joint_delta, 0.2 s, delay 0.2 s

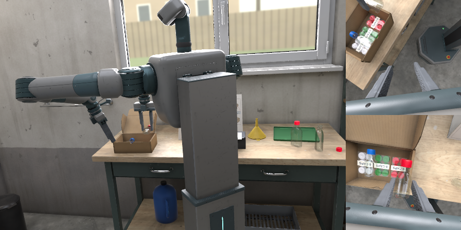R joints 75 14 -87 93 75 -91 115, 578 17 139, -1 0 -100, -58 -81 0, 45. L joints 93 64 -112 122 92 -55 -34, 484 266 161, 1 -34 -94, -100 -3 0, 60. Torso joints 879. Base. Camera -1075 592 690, 88 -40 -26, -43 -90 -8

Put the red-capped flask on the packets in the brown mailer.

R498430489381490527447491 L501499500501500499502500 B500500500
